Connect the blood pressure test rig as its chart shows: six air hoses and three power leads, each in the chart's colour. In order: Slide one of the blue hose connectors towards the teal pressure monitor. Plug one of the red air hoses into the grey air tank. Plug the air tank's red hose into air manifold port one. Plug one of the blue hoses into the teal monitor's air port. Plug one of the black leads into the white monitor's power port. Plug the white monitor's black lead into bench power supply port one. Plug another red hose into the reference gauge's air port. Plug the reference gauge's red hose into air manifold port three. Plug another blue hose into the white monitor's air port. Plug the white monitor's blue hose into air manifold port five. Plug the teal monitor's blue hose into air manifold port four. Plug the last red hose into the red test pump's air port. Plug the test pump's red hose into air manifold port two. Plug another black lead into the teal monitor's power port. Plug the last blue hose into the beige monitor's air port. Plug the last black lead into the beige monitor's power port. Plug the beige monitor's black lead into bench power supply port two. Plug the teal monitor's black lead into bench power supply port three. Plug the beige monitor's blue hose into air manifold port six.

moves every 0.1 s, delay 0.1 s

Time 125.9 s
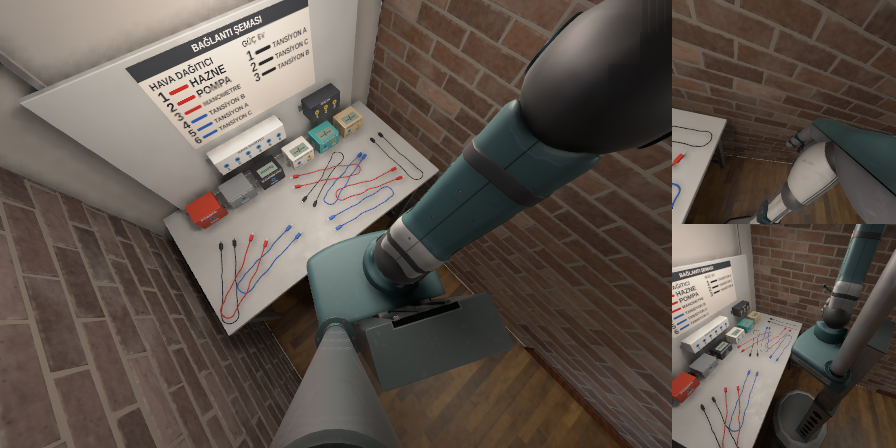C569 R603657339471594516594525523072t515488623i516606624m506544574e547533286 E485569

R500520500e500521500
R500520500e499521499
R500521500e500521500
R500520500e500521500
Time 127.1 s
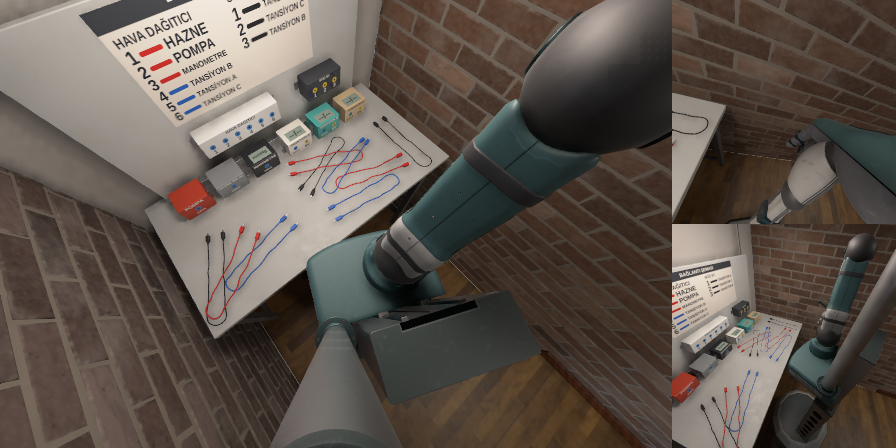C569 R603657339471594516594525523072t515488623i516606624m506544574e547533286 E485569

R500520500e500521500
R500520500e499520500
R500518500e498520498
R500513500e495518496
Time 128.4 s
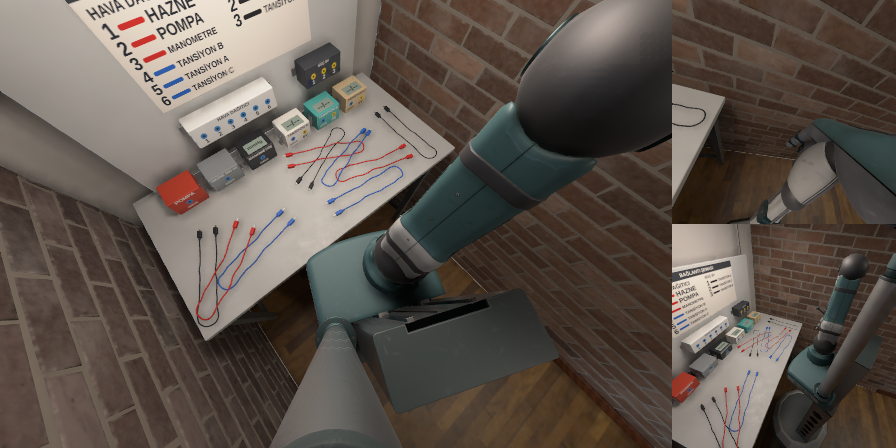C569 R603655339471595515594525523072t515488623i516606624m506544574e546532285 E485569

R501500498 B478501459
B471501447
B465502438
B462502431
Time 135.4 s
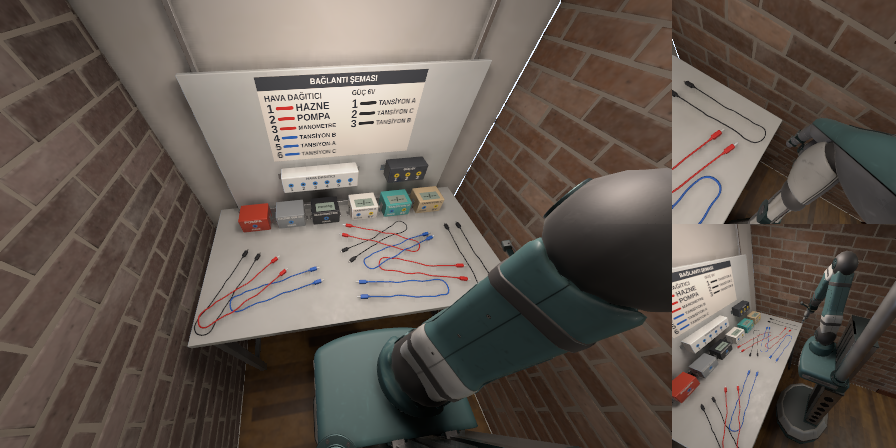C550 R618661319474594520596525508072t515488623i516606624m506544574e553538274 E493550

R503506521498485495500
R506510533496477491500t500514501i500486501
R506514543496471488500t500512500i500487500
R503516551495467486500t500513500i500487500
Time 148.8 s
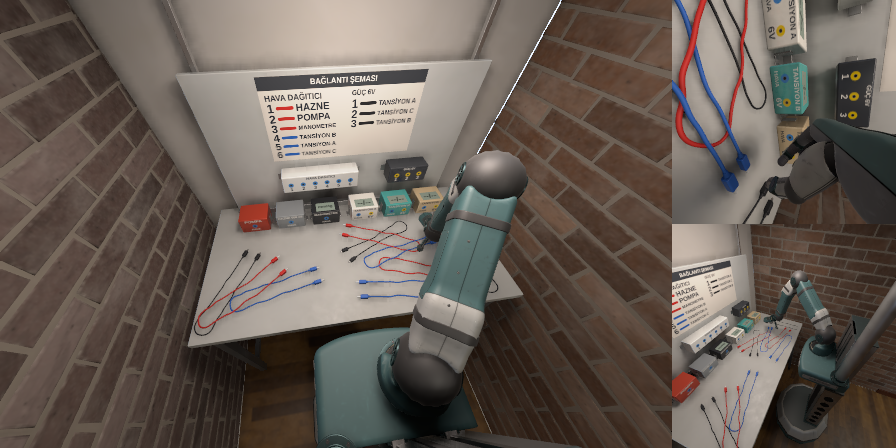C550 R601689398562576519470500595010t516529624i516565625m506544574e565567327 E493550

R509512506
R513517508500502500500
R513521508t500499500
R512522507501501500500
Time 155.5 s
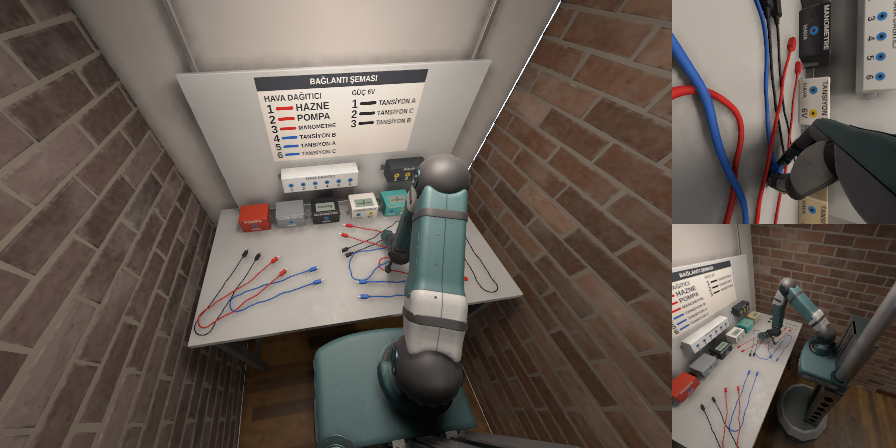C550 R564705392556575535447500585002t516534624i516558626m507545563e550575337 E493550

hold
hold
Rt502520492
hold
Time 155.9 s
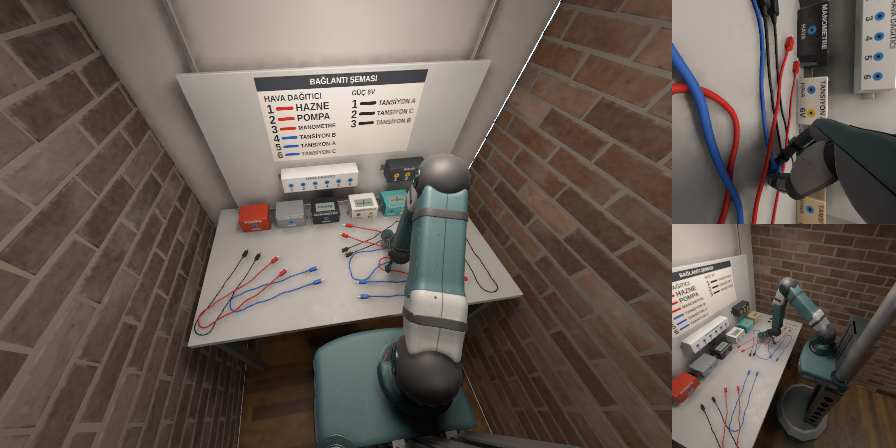C550 R564704392556575535448499585001t515535624i521557626m507545563e550575337 E493550

hold
Rt505519493i499480491
hold
hold
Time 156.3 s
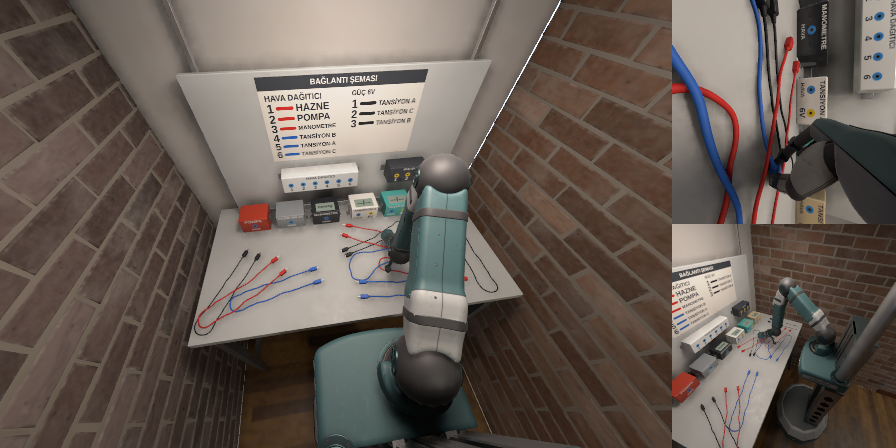C550 R564704392556575536448499585001t515535624i522557626m507545563e550575337 E493550

Rt506520493
hold
hold
hold
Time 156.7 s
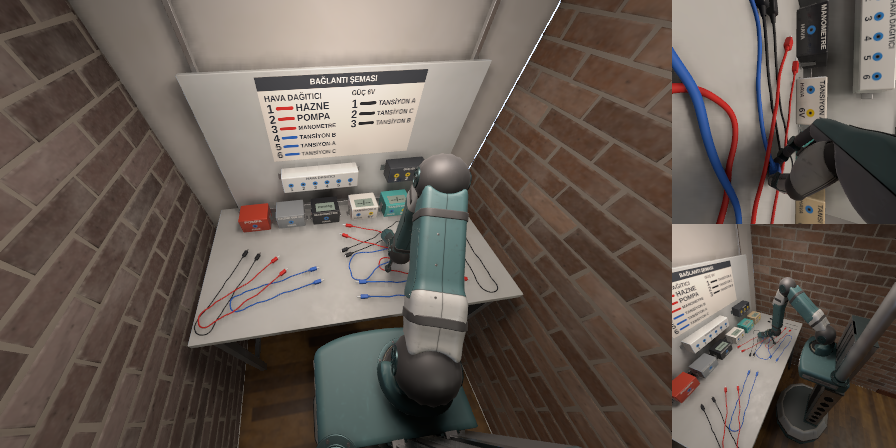C550 R564704392556575536448499585001t516535624i522557626m507545563e550575337 E493550

Rt507520492i498480491
hold
hold
Ri503482493
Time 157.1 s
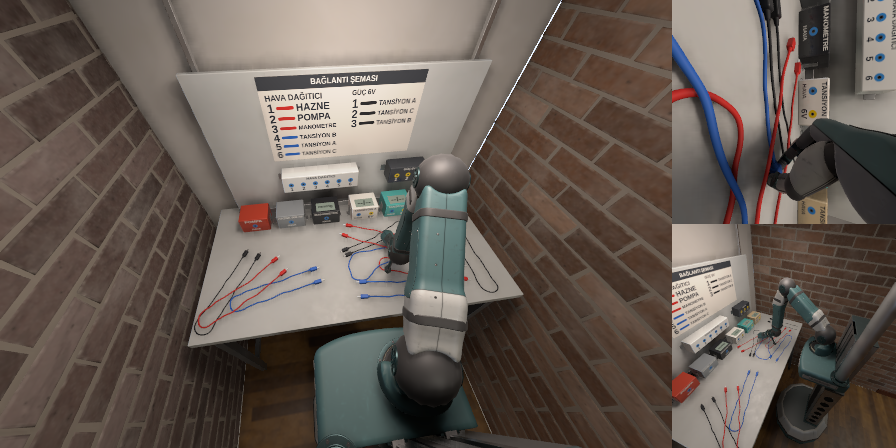C550 R564705392556575535447500585002t517534624i516557625m507545563e550575337 E493550

hold
hold
hold
hold
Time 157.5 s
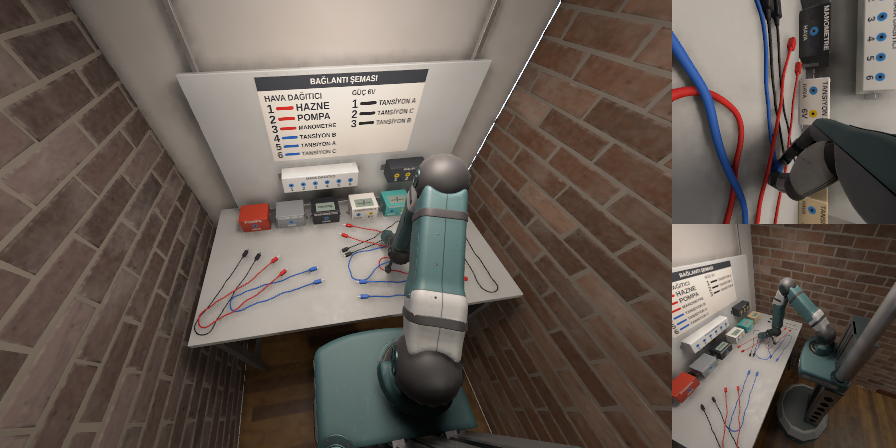C550 R564705391556575534447500585001t517535624i516558626m507545563e550575337 E493550

hold
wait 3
Rt503517494i503482493
Rt501508498i501492498
Rt500499500i500501500
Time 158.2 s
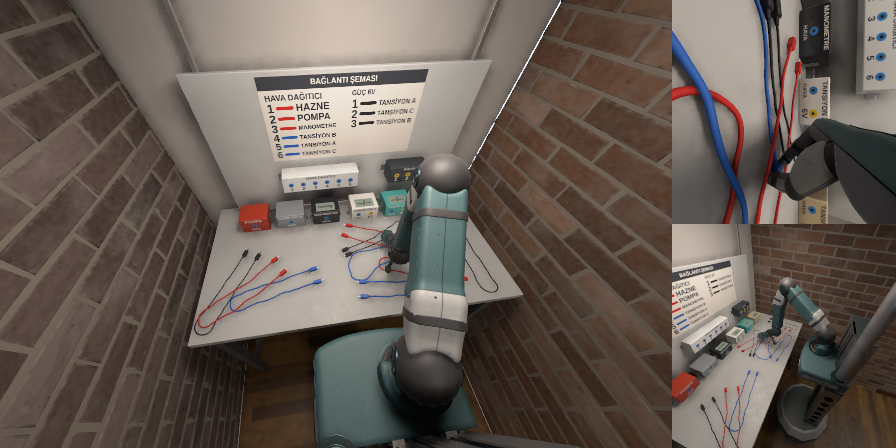C550 R564705391556575534447500585001t517535624i516558626m507545563e550575337 E493550

Rt500497500i499502500
Rt501495500i500504499
Rt500486500i499513499m500500502
Rt500484501i500515499m500500504
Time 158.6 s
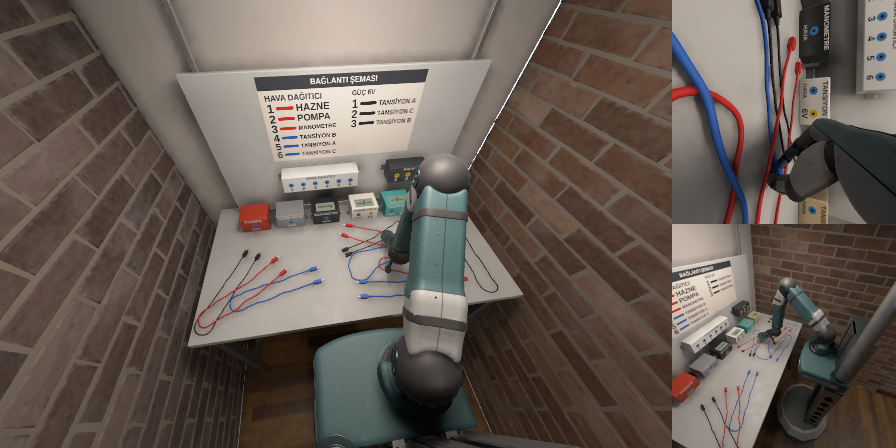C550 R564705391556576534447500585005t516533623i515562626m507545563e550575337 E493550

Rt500483501i500514499m500499504
Rt500488500m500498508
Rt500494500i500506499m500499508
Rt501507500i501497500
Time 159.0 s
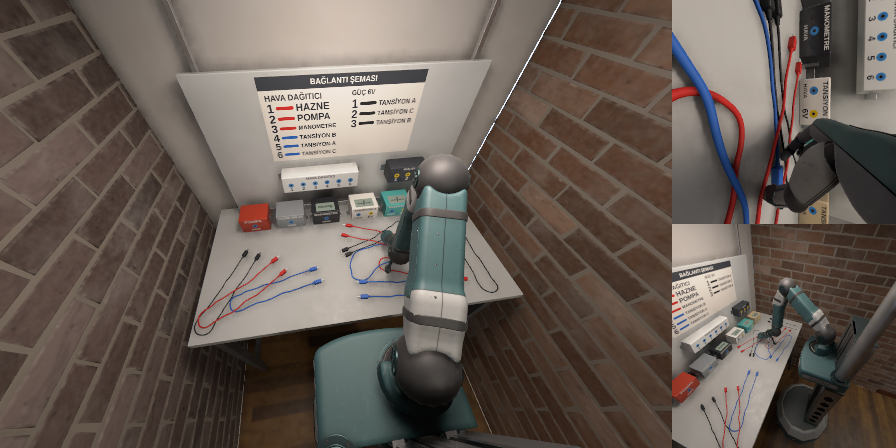C550 R564705391556576534447500585029t515516624i515577624m507543570e550575337 E493550

Rt501519498i501488499m500501500
Rt502526495i502479497m500500497
Rt502522495i502481497
Rt500491502i499505502m499500500
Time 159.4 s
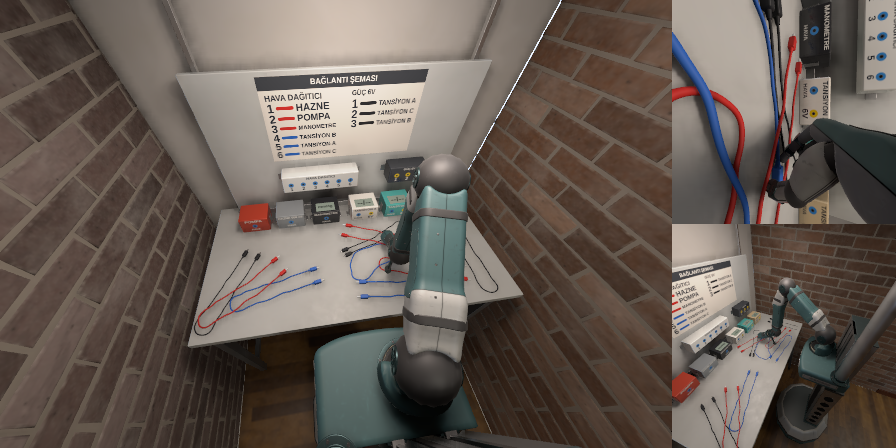C550 R564705391556576534447500585003t516535621i516564623m507544571e550576337 E493550

R500492501500501501500t499483504i498511503m500500502
R499480502500502503500t499481504i498512503m500500502
R494467506501506509500t500493501i499505501m500500502
R487458510502512518500t500499500i500499500m500500502
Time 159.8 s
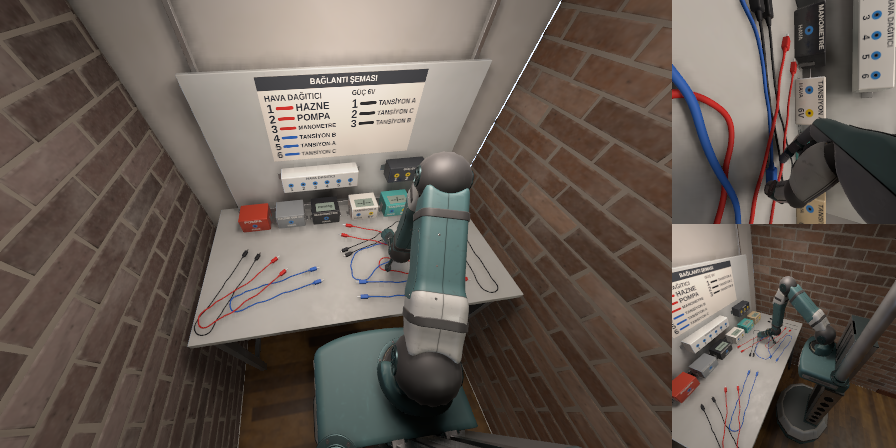C550 R563700392554577533450498586024t515520625i515574626m507543573e549569332 E493550

R481461513502517526500t500503499
R477469515502520530500
R475478516501522532500
R474485515501523532500
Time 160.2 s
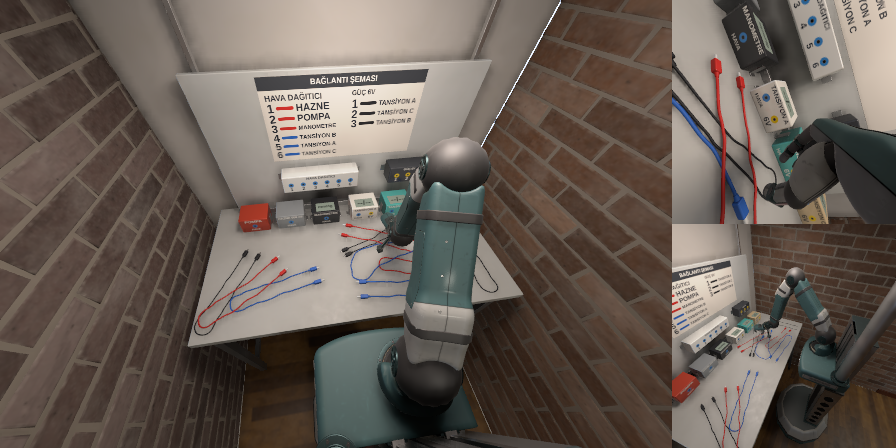C550 R554685397528593525478481596021t515522624i515572626m507543574e545559323 E493550

R473493514501522532500
R473499514501523532500
R472506513500523532500
R472511512500523532500
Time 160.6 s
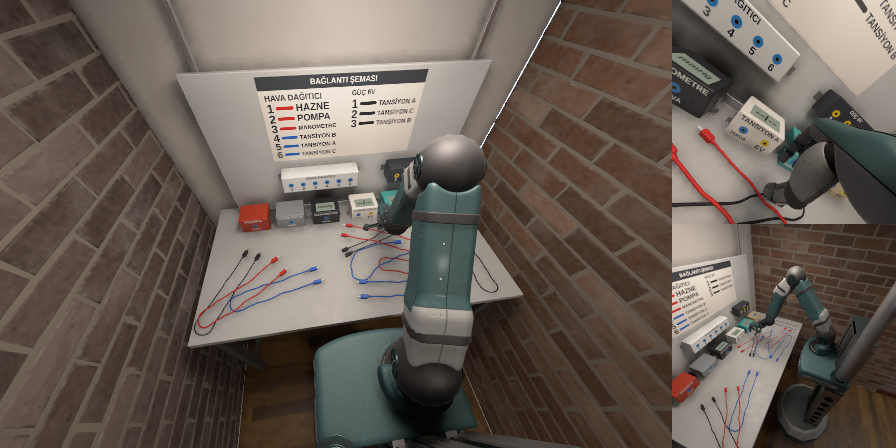C550 R541683403490597523521480596021t515522624i515572626m507543574e541560325 E493550

R474516510499521529500
R477520509499519525500
R483521506499513518500
R490520503500508510500
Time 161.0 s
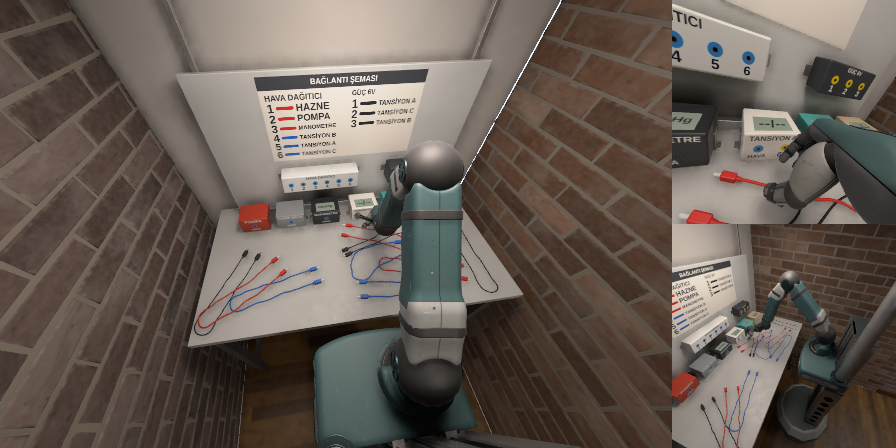C550 R530690408460587529553497585021t515522624i515572626m507543574e538567332 E493550

R496513500500504505500
hold
hold
hold
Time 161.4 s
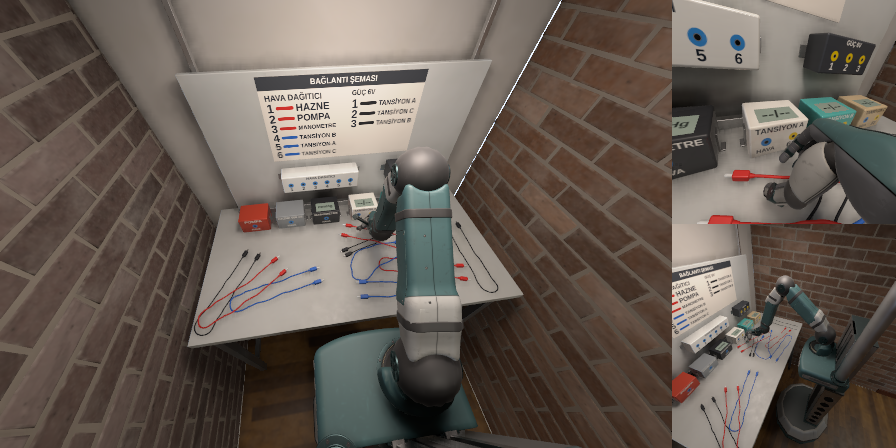C550 R528694408455584531557501582021t515522624i515572626m507543574e537570334 E493550

hold
R495502504500499500500
R488505509500497499500
R481510514500496499500
R478513516500496500500
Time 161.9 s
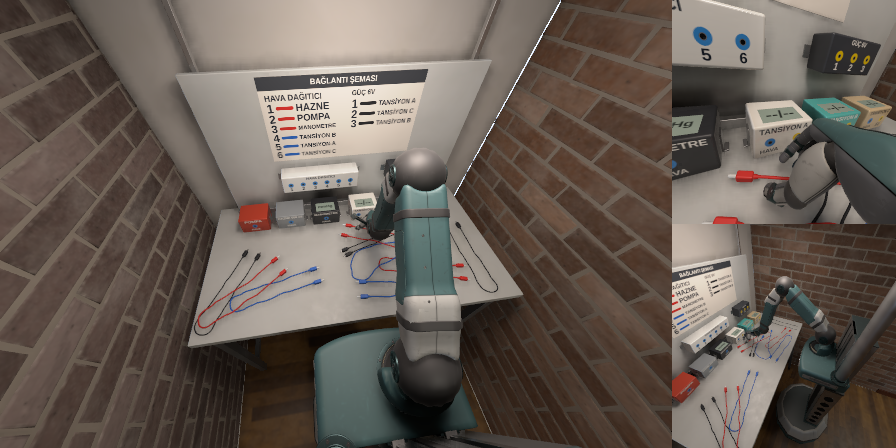C550 R524696411455584529555500584021t515522624i515572626m507543574e535573336 E493550

R480516514501496500500
R485518510501497500500
R492516505
R497511502
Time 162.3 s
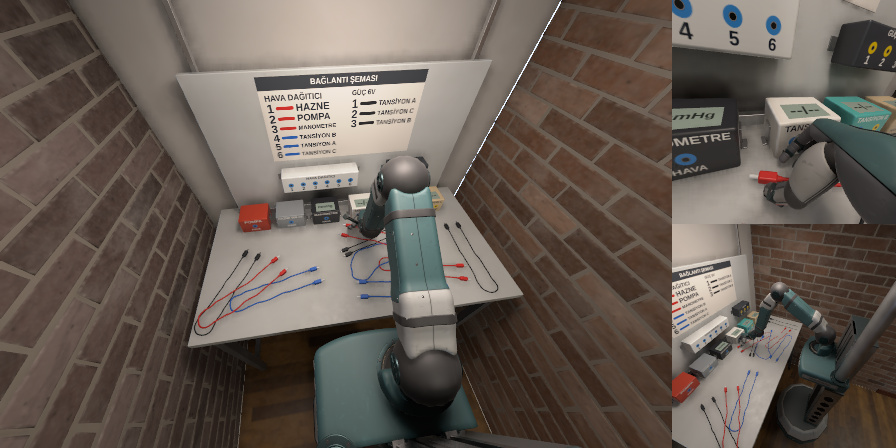C550 R517703416454584527551500586021t515522624i515572626m507543574e532580340 E493550

R499507500
R500506500
R500508500t500499500
R499509500i500500499
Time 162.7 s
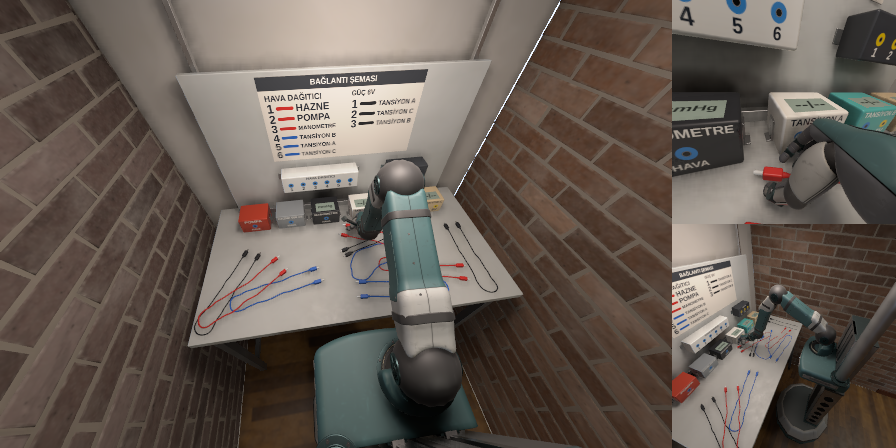C550 R516705417453584528551499586021t516522624i515572626m507543574e532582342 E493550

hold
Rt498499501
Rt498500501i500499500
Rt499508499i501491499m500500498
Rt500515496i502483496m500500497
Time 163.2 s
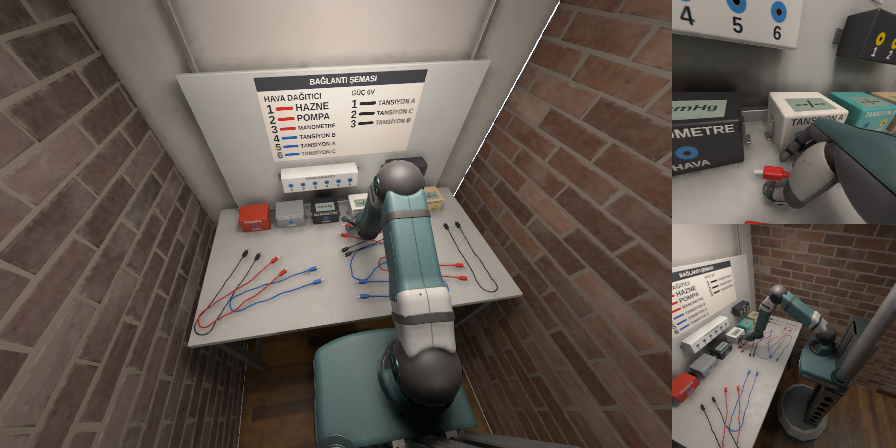C550 R516705417453584528551499586019t517524624i516572625m507543574e531582342 E493550

R500504501t500519495i502480495m500500497
R502500501t499517496i501485496m500500497
R503498501i501491498m500500497
Rt499508498i501492498m500500497
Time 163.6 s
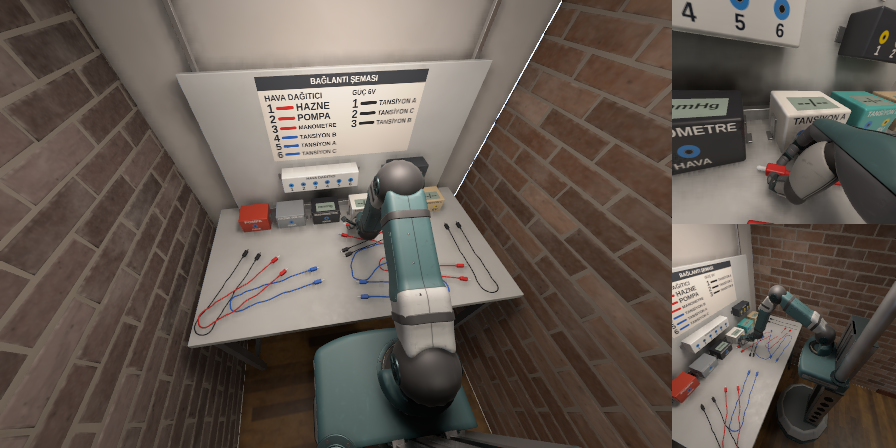C550 R516705416453584527551500586002t518534622i516559623m507543570e532582341 E493550

R501499500t499503500i500496500m500500497
Rt499501500i500499500m500500497
Rt499504500i500496500m500500497
Rm500500497
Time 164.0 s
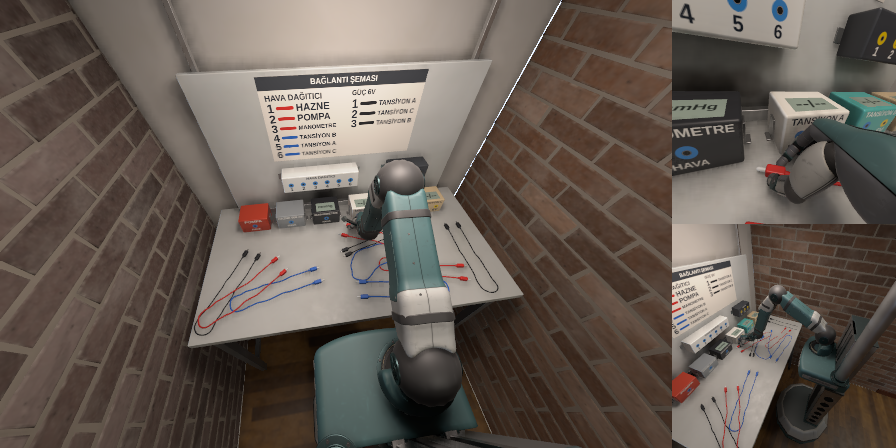C550 R516705416454584528551500586004t517533623i516560624m507544566e532581341 E493550

Rt500505499i500495499m500500497
Rt500506498i501494498m500501498
Rt500507498
Rm500501499
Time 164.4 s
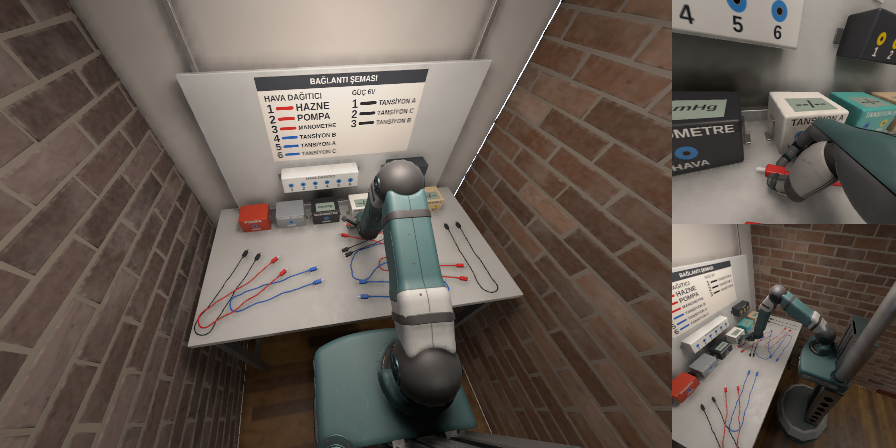C550 R516705416454584528551500586003t517534623i516559624m507545563e532581341 E493550

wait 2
R501494498t501508498i501492498
R502486497
R506477495499502501500
R510469495499504503500t500509497i501491497
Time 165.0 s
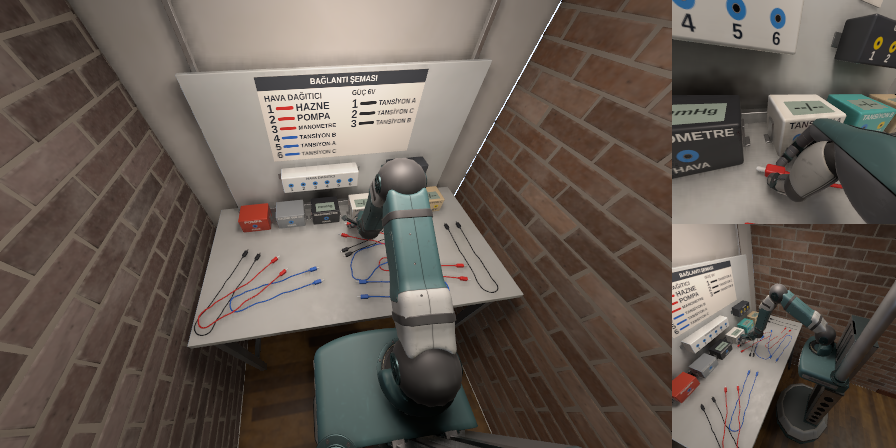C550 R517701415454584528551500586003t518534624i516559625m507545563e533576338 E493550

R515461494498507504500
R520456493497509505500
R524452491497511506500t500510497i502490496
R525451490497512507500t500512496i502487495
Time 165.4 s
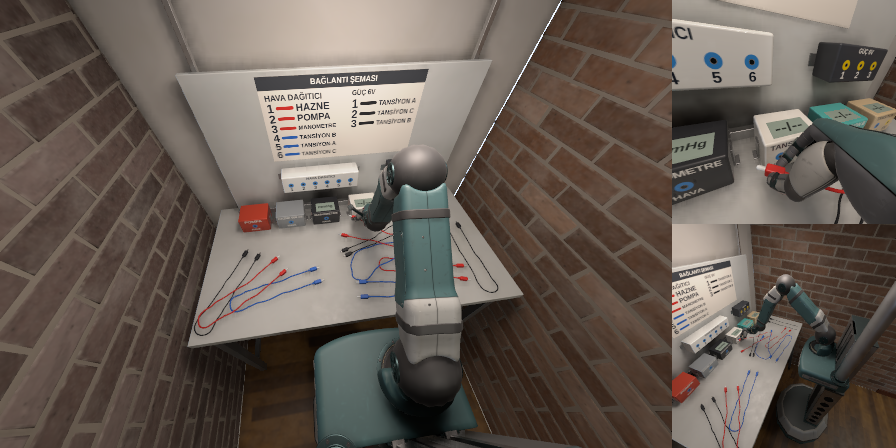C550 R524684413451582531560506580002t518534623i516559624m507545563e537562327 E493550

R527451487496513508500t501515495i503485494
R528452484496514508500t501517494i503483494
R529453481496514508500t501520493i503481493
R529454479496515508500t501522492i503479491
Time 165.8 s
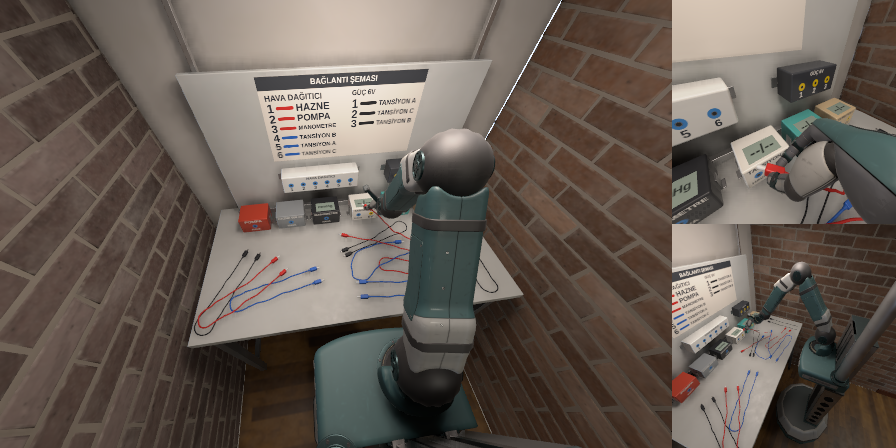C550 R535663407449577537573517566002t518535623i517558624m507545563e541548309 E493550

R529456476497516509500
R528457473497516509500t501522491i504478490
R526458469496516509500i500477489
R521459468496516509500
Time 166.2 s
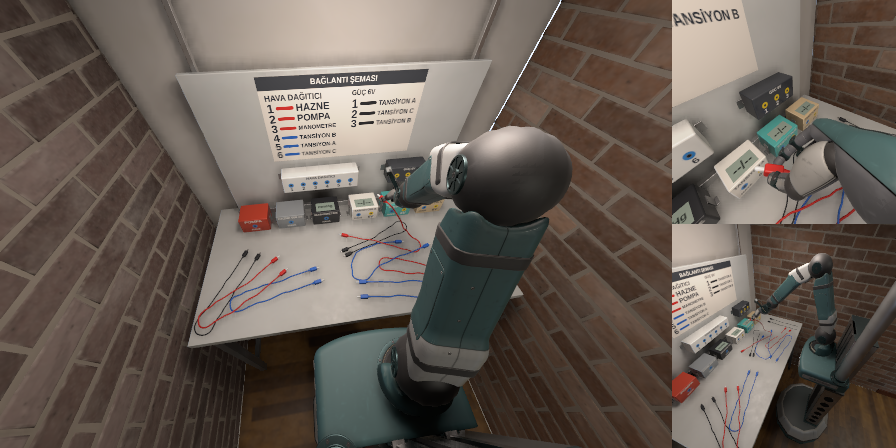C550 R547644396448572546583530546001t517535624i517558625m507545563e542539288 E493550

R500461474496513511500
R478462483496509512500
R464465489495506511500
R457466490495504511500t503522491
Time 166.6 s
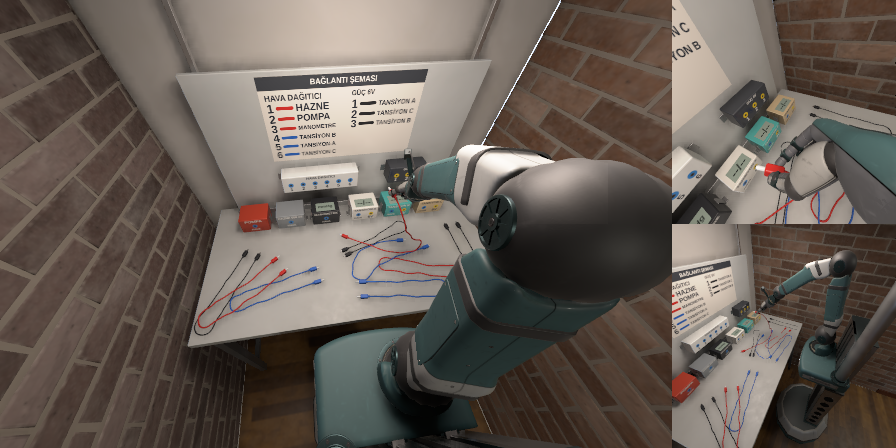C550 R544627386446566552584546529001t517535624i518558625m507545563e539536271 E493550

R454467488494503511500
R453466484494503510500
R453466480494503510500
R454471479493504509500
